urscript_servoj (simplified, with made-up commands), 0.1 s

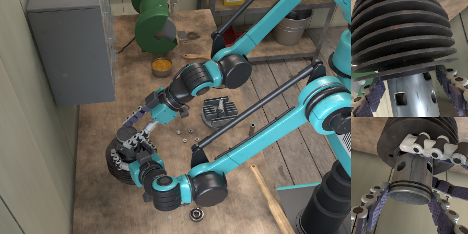R joints -20 50 128 -20 48 28, 809 37 1079, 72 -1 -70, 1 100 0, 61. L joints 7 76 128 68 77 -85, 813 42 1015, 32 -87 -37, 94 35 0, 79. Torso joints 286. Camera 772 733 1877, -9 -68 -73, -99 13 0
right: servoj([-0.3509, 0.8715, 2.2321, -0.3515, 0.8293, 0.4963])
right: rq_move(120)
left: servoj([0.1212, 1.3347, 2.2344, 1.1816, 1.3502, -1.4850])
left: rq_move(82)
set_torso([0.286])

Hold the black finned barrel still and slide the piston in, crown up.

right: servoj([-0.3522, 0.8761, 2.2365, -0.3530, 0.8295, 0.4982])
right: rq_move(145)
left: servoj([0.1219, 1.3339, 2.2348, 1.1812, 1.3501, -1.4839])
left: rq_move(106)
